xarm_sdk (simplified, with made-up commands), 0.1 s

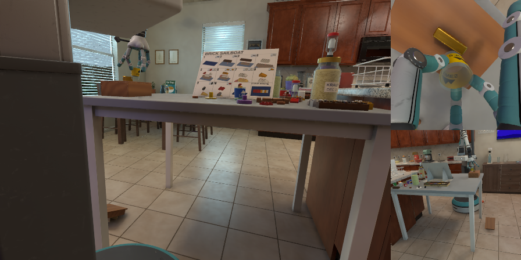R 307 524 978, -8 11 -99, 95 30 -4, 39, tips 0 -29 146, 97 -32 142, 17 22 145, -15 21 146, -90 -29 145. Base. Camera -91 -486 888, 60 77 -21, 79 -61 3
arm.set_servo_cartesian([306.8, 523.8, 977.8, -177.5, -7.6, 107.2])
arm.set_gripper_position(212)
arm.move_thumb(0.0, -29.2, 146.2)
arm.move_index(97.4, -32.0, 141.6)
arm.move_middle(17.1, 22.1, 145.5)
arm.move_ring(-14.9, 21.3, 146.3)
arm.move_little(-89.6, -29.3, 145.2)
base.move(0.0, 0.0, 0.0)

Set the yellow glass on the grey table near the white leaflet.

arm.set_servo_cartesian([308.2, 522.4, 976.5, -177.6, -7.5, 107.2])
arm.set_gripper_position(135)
arm.move_thumb(0.0, -21.5, 143.4)
arm.move_index(99.6, -32.7, 140.6)
arm.move_middle(13.0, 16.5, 143.3)
arm.move_ring(-10.3, 15.6, 143.4)
arm.move_little(-89.4, -29.3, 145.3)
